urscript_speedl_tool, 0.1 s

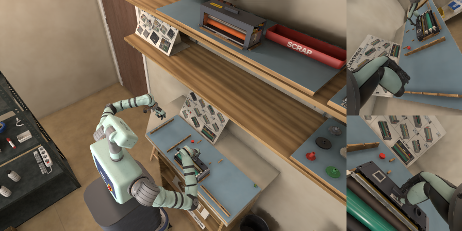R 113 1341 814, 0 100 2, 76 -2 65, 7, tips 12 29 104, 17 48 105, 3 48 105. L -127 1267 1110, 0 100 0, -96 0 28, 0, tips 18 -37 68, 14 -40 105, 5 -36 63. Base. Camera 1418, -2 74 67, 100 3 0

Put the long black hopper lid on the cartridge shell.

speedl(in_tool([0.004, 0.001, -0.012, 0.00, 0.00, 0.00]), a=5) # right
rq_move(255) # right
set_thumb([0.000, 0.000, 0.000]) # right
set_index([0.000, 0.000, 0.000]) # right
set_middle([0.000, 0.000, 0.000]) # right
speedl(in_tool([0.000, 0.000, 0.000, 0.00, 0.00, 0.00]), a=5) # left
rq_move(255) # left
set_thumb([0.000, 0.000, 0.000]) # left
set_index([0.000, 0.000, 0.000]) # left
set_middle([0.000, 0.000, 0.000]) # left
set_base([0.000, 0.000, 0.00])
